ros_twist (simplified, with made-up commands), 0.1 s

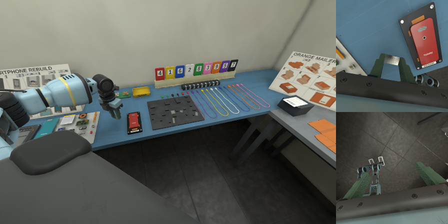R 335 -384 1141, 0 0 -100, 0 -100 0, 110. L 446 538 888, 0 1 -100, 9 -100 -1, 34. Base. Head 29 43. Camera 154 40 1380, 64 35 -68, 48 -88 0

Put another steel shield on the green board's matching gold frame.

right_twist: {linear: {x: 0.000, y: 0.000, z: 0.000}, angular: {x: 0.00, y: 0.00, z: 0.00}}
right_gripper: {position: 0.110}
left_twist: {linear: {x: 0.000, y: 0.000, z: 0.000}, angular: {x: 0.00, y: 0.00, z: 0.00}}
left_gripper: {position: 0.030}
cmd_vel: {linear: {x: 0.000, y: 0.073}, angular: {z: 0.09}}
head: {pan: 0.00, tilt: 0.00}
